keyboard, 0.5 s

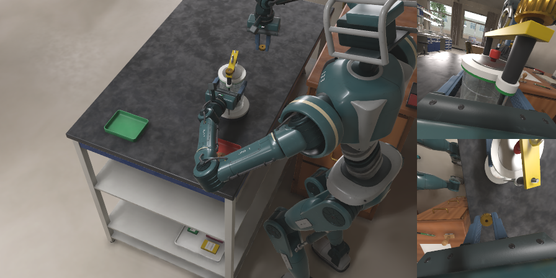R 168 1175 1456, 1 100 0, -96 1 27, 25. L 56 1267 1374, 42 -2 91, 91 0 -42, 89. Base. Camera 1415, -2 76 65, 100 3 0

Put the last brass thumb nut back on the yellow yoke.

R> a76 r57 s19 k1 q48 x8 L> x9
